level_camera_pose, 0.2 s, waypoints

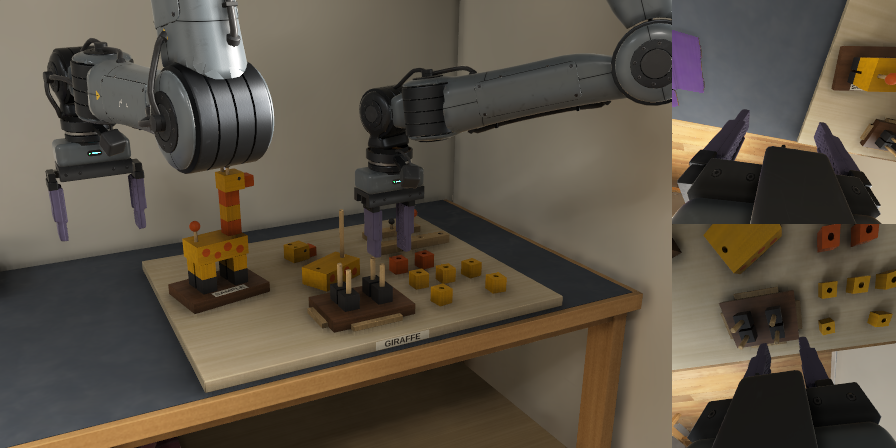R 73 394 1040, 0 100 0, 90 0 43, 42. L -336 322 954, 0 100 0, 90 0 44, 94. Base. Camera 522, -1 33 95, 100 2 0
R518598510500600500590500543042 L416580489500600500590500544094 B500500500

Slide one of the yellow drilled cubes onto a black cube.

R527599512500600500589500546042
